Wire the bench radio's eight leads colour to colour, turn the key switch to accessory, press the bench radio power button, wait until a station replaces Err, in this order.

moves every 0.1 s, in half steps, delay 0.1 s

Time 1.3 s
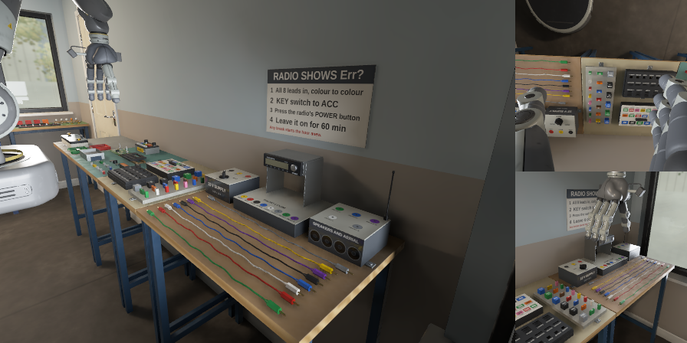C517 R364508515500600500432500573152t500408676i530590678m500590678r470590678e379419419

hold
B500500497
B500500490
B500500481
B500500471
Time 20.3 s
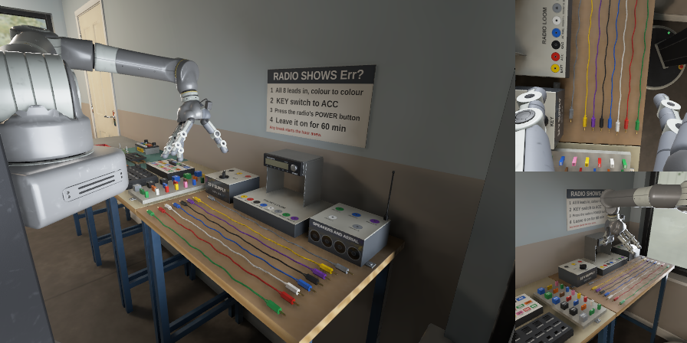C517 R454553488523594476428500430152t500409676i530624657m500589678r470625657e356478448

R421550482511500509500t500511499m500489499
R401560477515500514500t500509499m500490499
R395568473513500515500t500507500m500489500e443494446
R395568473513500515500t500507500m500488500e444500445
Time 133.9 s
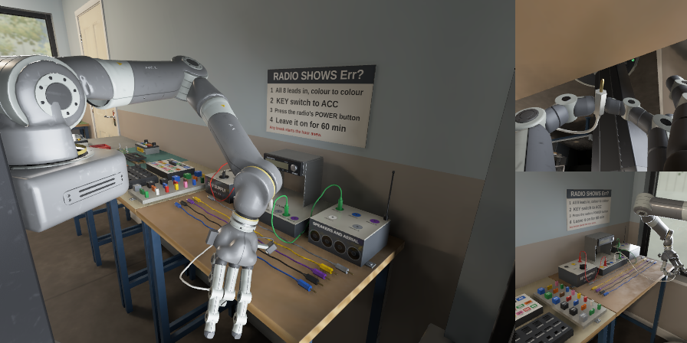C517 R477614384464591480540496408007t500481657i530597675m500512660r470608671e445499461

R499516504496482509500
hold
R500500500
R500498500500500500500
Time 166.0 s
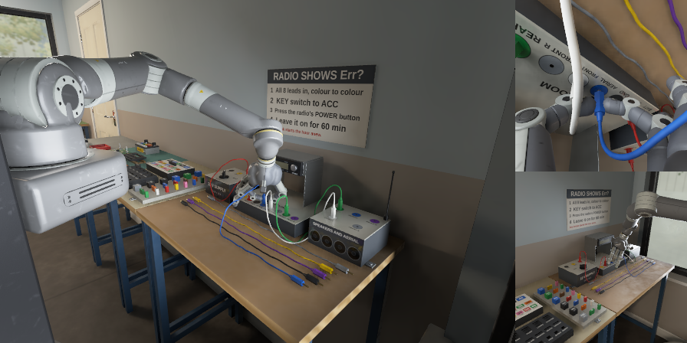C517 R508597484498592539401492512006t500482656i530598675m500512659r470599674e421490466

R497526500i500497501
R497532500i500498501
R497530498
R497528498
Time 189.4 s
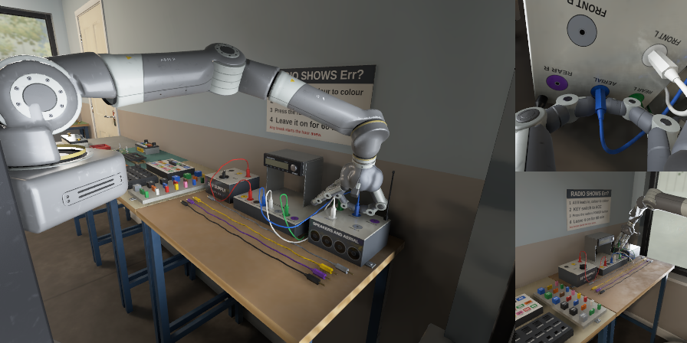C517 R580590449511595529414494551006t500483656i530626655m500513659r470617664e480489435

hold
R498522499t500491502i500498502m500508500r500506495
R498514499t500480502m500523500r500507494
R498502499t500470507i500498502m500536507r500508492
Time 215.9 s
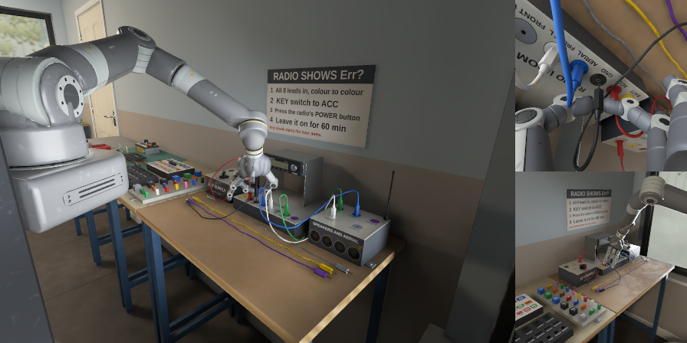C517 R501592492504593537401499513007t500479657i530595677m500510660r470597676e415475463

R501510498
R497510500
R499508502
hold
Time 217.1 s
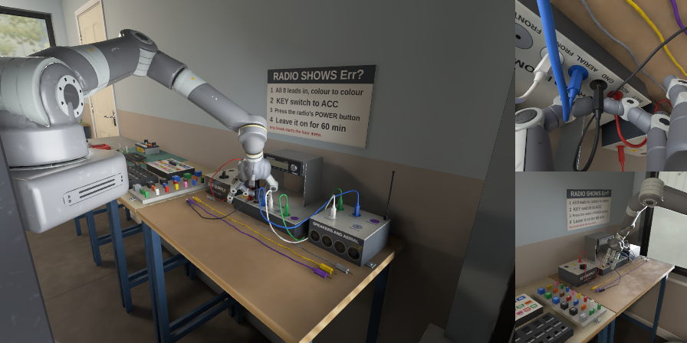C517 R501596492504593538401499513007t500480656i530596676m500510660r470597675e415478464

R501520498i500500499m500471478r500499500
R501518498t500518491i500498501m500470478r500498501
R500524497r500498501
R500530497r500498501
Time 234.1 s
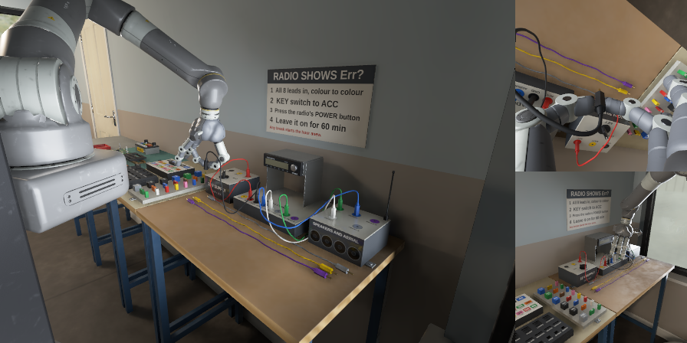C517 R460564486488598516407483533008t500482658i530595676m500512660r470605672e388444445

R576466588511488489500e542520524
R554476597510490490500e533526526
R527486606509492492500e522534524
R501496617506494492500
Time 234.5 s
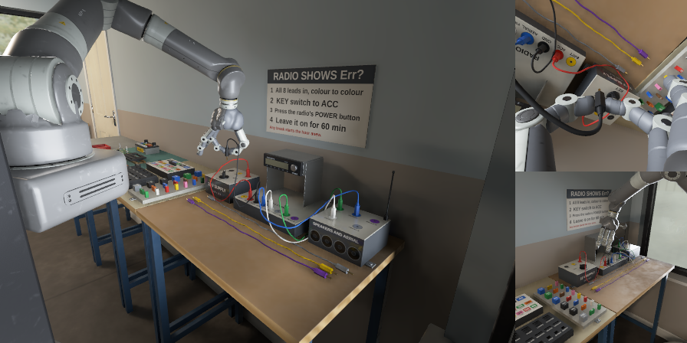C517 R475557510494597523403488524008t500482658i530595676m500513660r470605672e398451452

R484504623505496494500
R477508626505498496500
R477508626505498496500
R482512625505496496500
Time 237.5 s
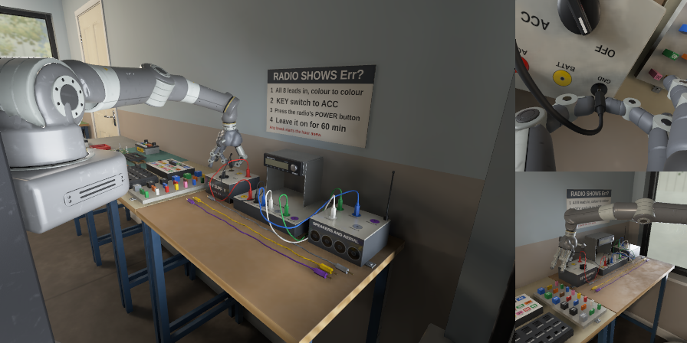C517 R472586562501599515411494544008t500482658i530595676m500513660r470605672e424499466

hold
hold
hold
R500506503t500511494i500504499m500482489r500505497
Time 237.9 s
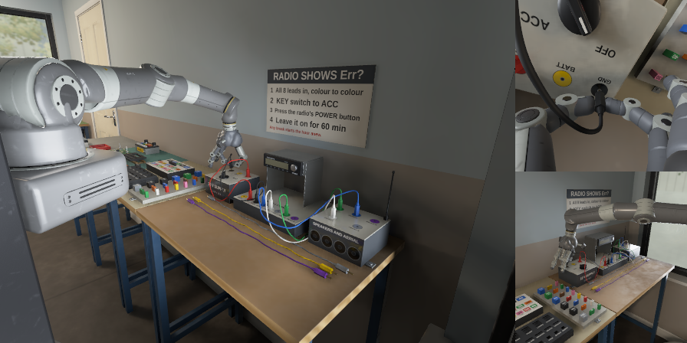C517 R472586562501599515411494544008t500482658i530595676m500513660r470605672e424499466

R502514504t500517490i500504498m500473481
R502518501t500519488i500502499m500469477
R500518500i500498500r500502499
R500520500i500497501
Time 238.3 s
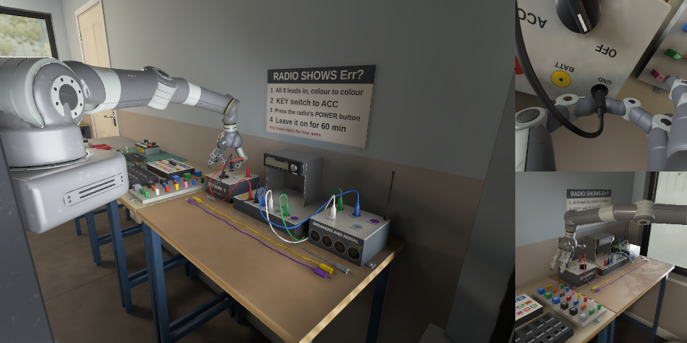C517 R472588562501599515411494544006t500483657i530598675m500512659r470608670e426501466

R500524500m500469478
R500530500i500499501
R498532499
R498526499i500499501r500499501
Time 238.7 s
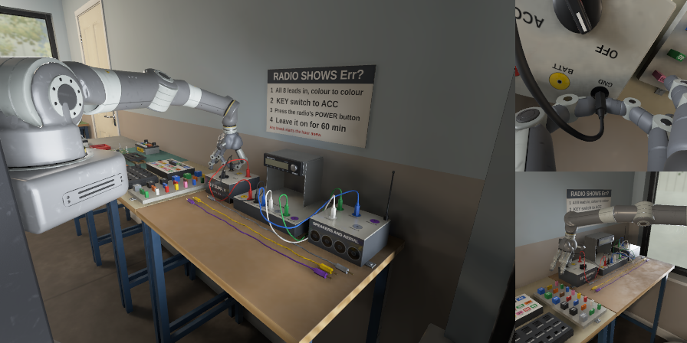C517 R473590562501599515411494544006t500483656i530596675m500513659r470609670e427503466

hold
hold
R500516497t500510495m500483491r500501500
R500508497t500500501m500499500
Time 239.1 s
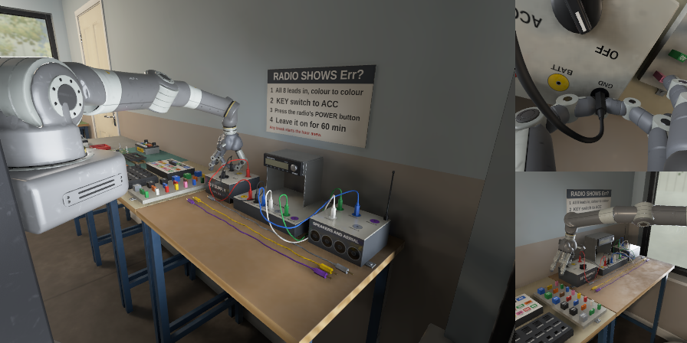C517 R473590562501599515411494544006t500483656i530595676m500513659r470606671e427503466

R498500499t500498500i500501500m500501500
R500492497t500497500m500502500r500502499
R498478496t500496500m500503500r500501500
R495462494t500492500i500508496m500509499r500505497
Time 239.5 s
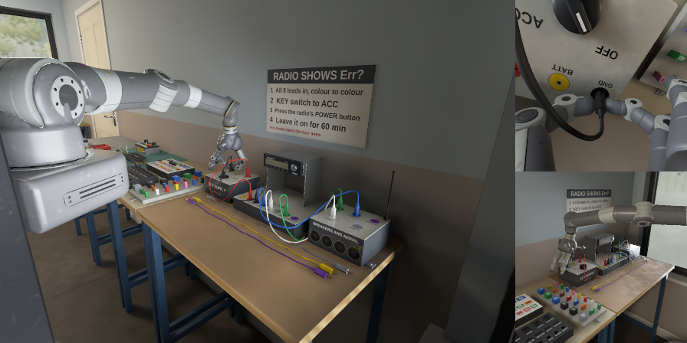C517 R473590562501599515411494544011t500481657i530596676m500515660r470609670e426502466

R491444488t500485501i500515491m500518500r500509493
R489428481t500482508i500521487m500523509r500507494
R483412472t500481513i500519487m500519512
R476406462498498499500t500487511i500514490m500512510r500505496
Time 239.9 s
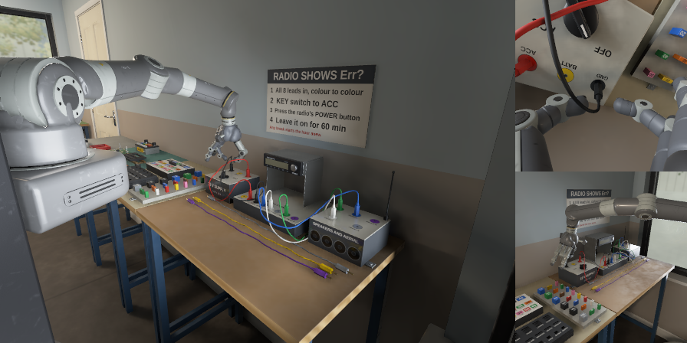C517 R470576559501599516411494544046t500465661i530613666m500535665r470613667e416486466

R461424452497490498500i500508493r500514489
R445452443496482499500
R427488434494472498500t500498501i500503497r500509492
R415512427494464498500t500500499i500503497
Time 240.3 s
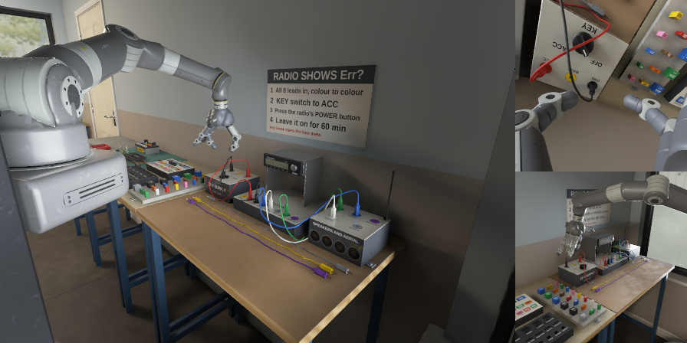C517 R460561548500599515406495535065t500455671i530620661m500543672r470623659e398469461

R407524424492460497500t500501499r500502498
R407526424492460497500r500504496
R407528424492460497500i500503497
R412528428494458498500
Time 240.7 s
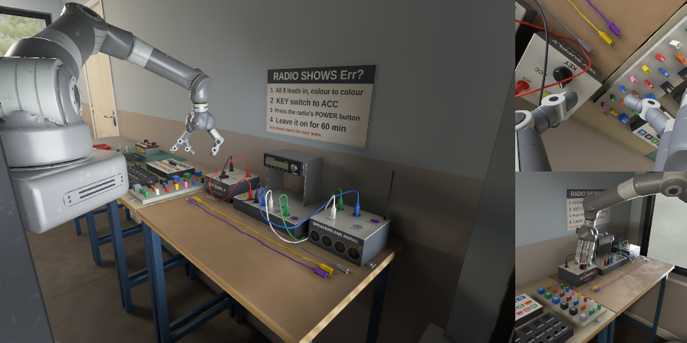C517 R440566531499599511400498506065t500455670i530620661m500543672r470622660e378461452

R428530442492454497500i500503497
R450532460492450497500i500503497e459506484
R467536477492448497500i500503497e477516497
R480538490492446497500i500503497
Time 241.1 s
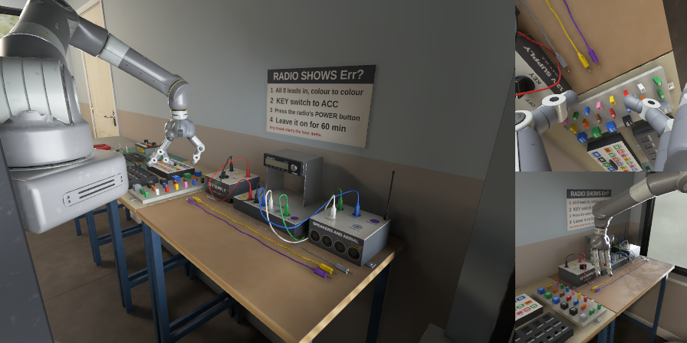C517 R426573519498600506405500469064t500456670i530618663m500543672r470622660e369461448

R487546497492448497500i500503497
R492558501495456496500i500504496
R497574500497468498500
R506580495498480499500i500506495
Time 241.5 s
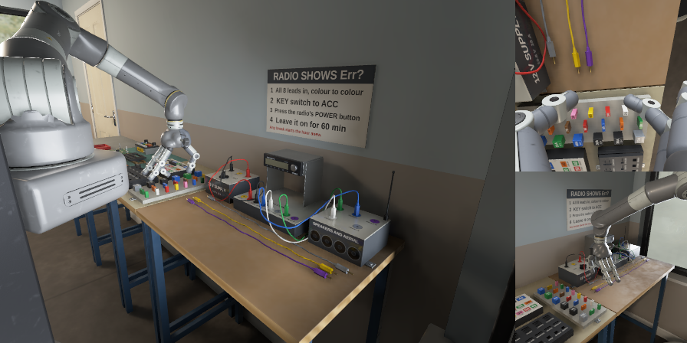C517 R423585518500600501423500437064t500456670i530615665m500543672r470622660e369468452

R521568483500490500500
R531548473500496500500
R532530469i500505496
R526518472i500505496
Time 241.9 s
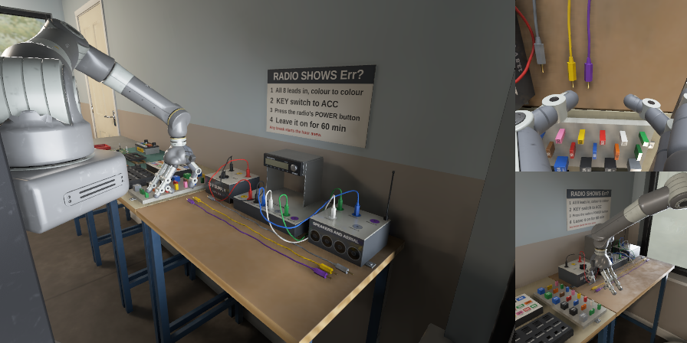C517 R428599514500600500428500431064t500456670i530618663m500543672r470622660e372474455

R516508482i500505496
Ri500504496
R500500500i500503497
hold
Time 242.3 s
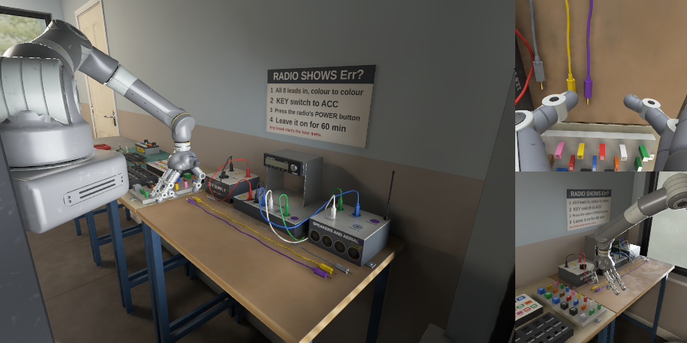C517 R431600511500600500428500431064t500456670i530623659m500543672r470622660e372474456

Re493508500
Re478524499
Re467540497
Re465546496
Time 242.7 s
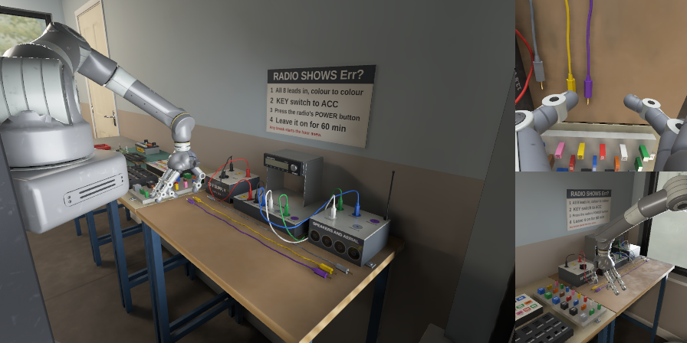C517 R431600511500600500427500431064t500456670i530624657m500543672r470622660e370476455

Re466548494
Re471548495
Re469554494
Re472558494
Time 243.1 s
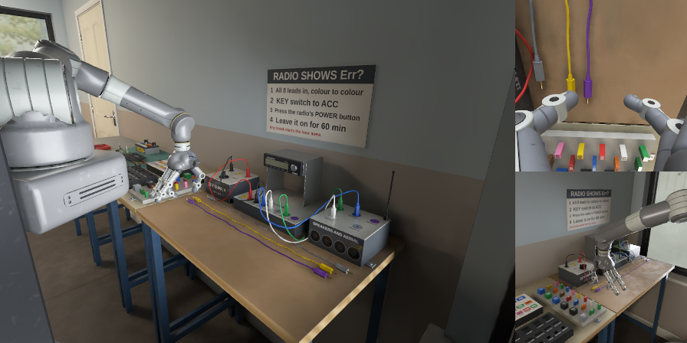C517 R431600511500600500427500431064t500456670i530625657m500543672r470622660e361490454

Re478554493
Re479554491
hold
hold
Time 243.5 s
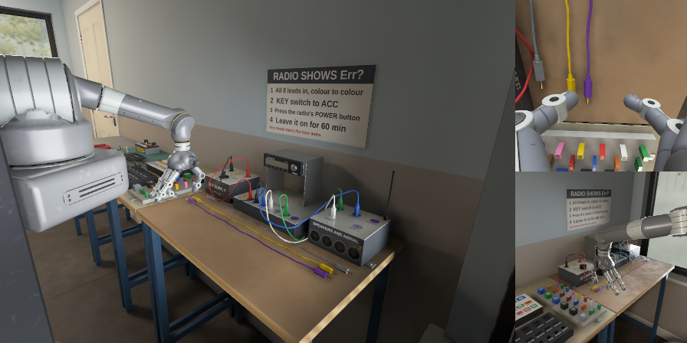C517 R431600511500600500427500431064t500456670i530625657m500543672r470622660e357500453

hold
hold
hold
R496518495500502500500
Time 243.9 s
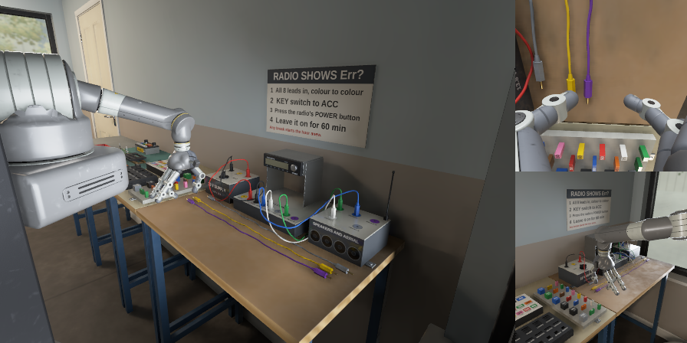C517 R431600511500600500427500431064t500456670i530625657m500543672r470622660e357500453

R493536492500504500500
R494540495500504500500
R497530498
R498520496
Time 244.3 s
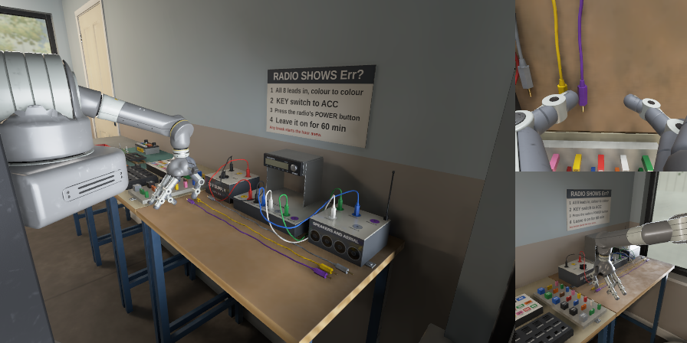C517 R429608510500600500426500433064t500456670i530625657m500543672r470622660e357504453

R495512494500496500500
R488506486500492500500
R481504478500488500500
R481500478500488500500
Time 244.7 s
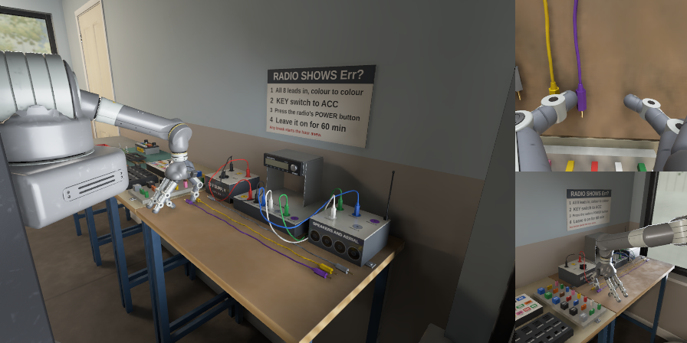C517 R428610508500600500429500430064t500455670i530625657m500542672r470622660e355505452

R486498482500490500500e481504485
R498498493
R505498504499498502500
R506498505
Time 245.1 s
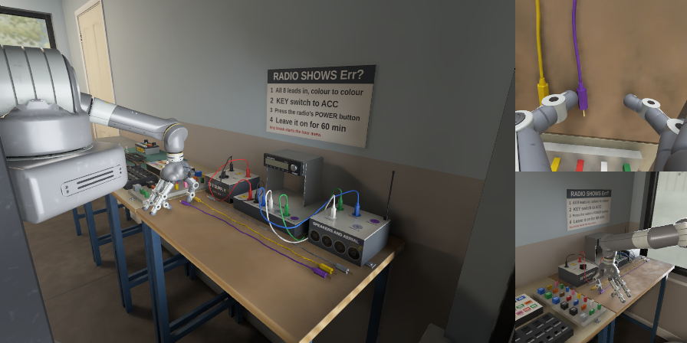C517 R426609505500600500433500426064t500455670i530625657m500543672r470622660e352505449

hold
hold
hold
R503500502500496500500t500502498m500496494r500503497
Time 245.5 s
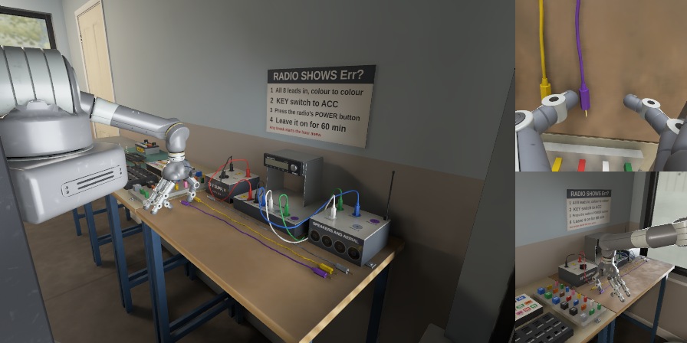C517 R426609506500600500433500426064t500455670i530625657m500543672r470622660e353505450

R505500504500494500500t500506492m500495493
R505502504500494500500t500505492m500495492
R505502504500494500500m500496493
R506504505500494500500t500501497m500496495
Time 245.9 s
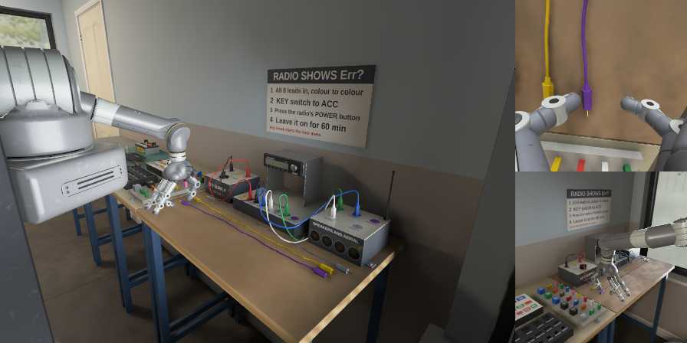C517 R427609506500600500436500423052t500461663i530625657m500537664r470621660e354505450

R506506505t500501498m500496497
R504508505500498500500t500501497m500496499
R502508504t500502498m500495500
R502508504t500503499m500495500
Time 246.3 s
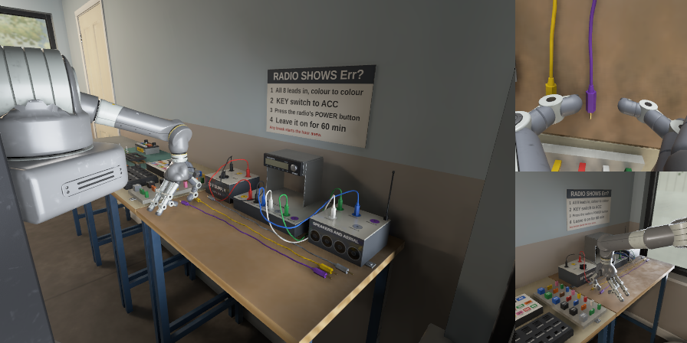C517 R428611508500600499438499421046t500463658i530625657m500532660r470621660e355506451

R504508505t500504500m500495500
R505508504m500495500
R505506504m500495500
R505508504500500500500t500506500m500495500
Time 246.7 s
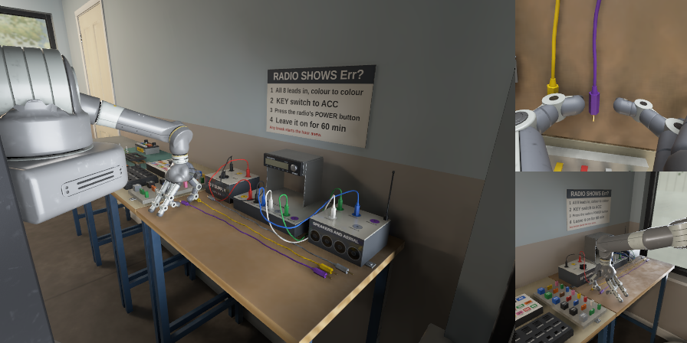C517 R429612509500600500438500421036t500467657i530625657m500526660r470621660e356507452

R505508504m500495500
R505508504t500505501m500495500
R505508504t500504501m500495500
R505506504t500503501m500495500
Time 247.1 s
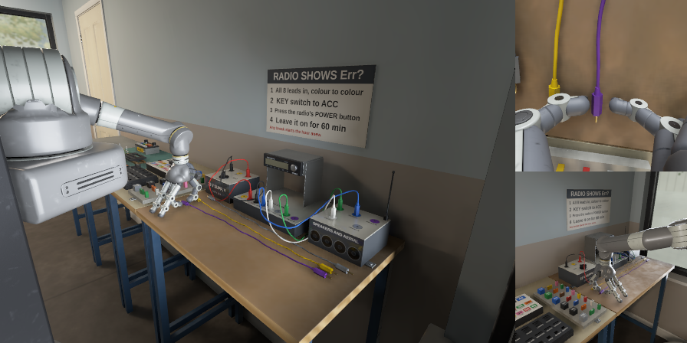C517 R429613509501600501438501421024t500473658i530625657m500520660r470621660e356508452

Rt500504500m500495500
R503500502t500504500m500495500
R503500502t500505500m500495500
Rt500505500m500495500
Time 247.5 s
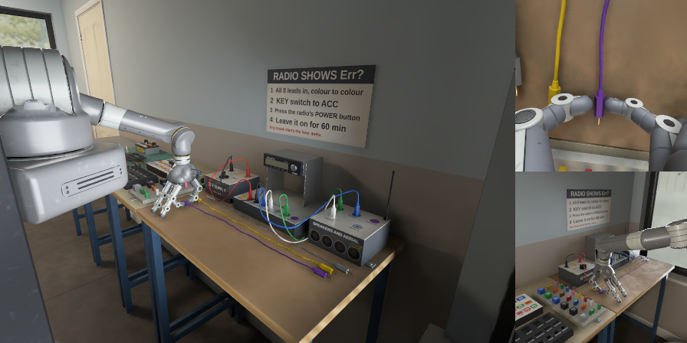C517 R430613510500600500438500421013t500478658i530625657m500514660r470621660e358508453

Rt500505500m500495500
R500502500t500500499m500499499
Rt500501498i500497502m500496497r500502498
R500502500t500502498i500493506m500495497r500499501
R498498499t500503499i500493506r500497502
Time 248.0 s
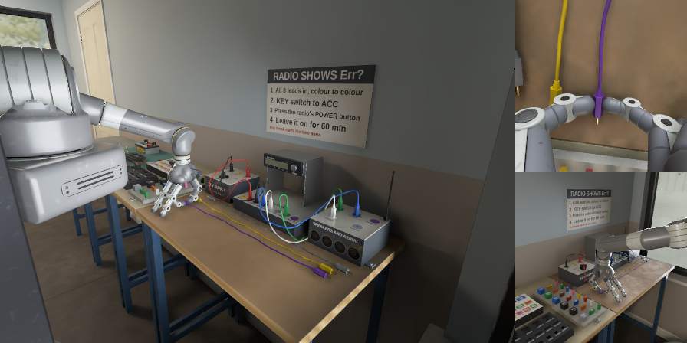C517 R430613510500600500438500421010t500479658i530624658m500512660r470621660e358508453

R496494495i500493505m500495498r500496503
R489490484t500504499i500492506
R482488474i500492506m500496499r500494504
R469484458500498500500t500504498i500493505m500495498r500493505e456488472
